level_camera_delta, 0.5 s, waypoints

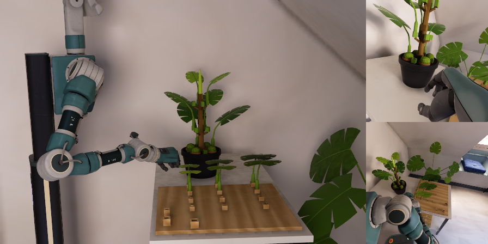R -60 518 1791, 13 80 59, 88 -37 30, 15, tips 15 26 124, 15 68 126, 6 44 74, -10 40 66, -21 39 60. Base. Camera 594, 0 19 98, 100 2 0

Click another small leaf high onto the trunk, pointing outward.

R473521420516545534501t500500500i500500500m500500500r500500500l500500500 B500500500
